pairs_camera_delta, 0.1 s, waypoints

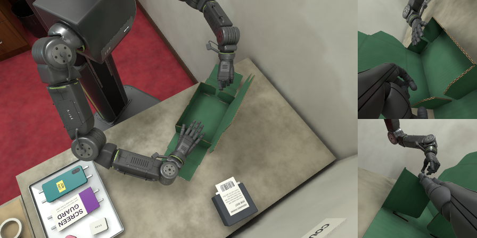R 34 78 984, 20 -18 96, 51 -82 -26, 25, tips 48 87 62, 23 120 81, 4 129 86, -15 122 82, -35 103 72. L 187 -145 991, 20 49 85, 22 -87 44, 19, tips 13 -16 91, 14 -59 92, 5 -37 56, -8 -35 50, -18 -34 46. Base. Camera 950, 3 -40 -92

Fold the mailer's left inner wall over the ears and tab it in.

R: position x=+0 y=+4 z=+10 rotation rx=-0.2 ry=-1.6 rz=+0.6 grip=+3 thumb thumb_x=+3 thumb_y=-4 thumb_z=+4 index index_x=+0 index_y=+0 index_z=+0 middle middle_x=+0 middle_y=+0 middle_z=+0 ring ring_x=+0 ring_y=+0 ring_z=+0 little little_x=-4 little_y=-7 little_z=+6 | L: position x=+16 y=-36 z=+9 rotation rx=-0.6 ry=-10.4 rz=-2.0 grip=+12 thumb thumb_x=+0 thumb_y=+8 thumb_z=+2 index index_x=-1 index_y=-10 index_z=+0 middle middle_x=+0 middle_y=+0 middle_z=+5 ring ring_x=+0 ring_y=+0 ring_z=+3 little little_x=+0 little_y=+0 little_z=+2 | base forward=+0 left=+0 turn_left=+0.0
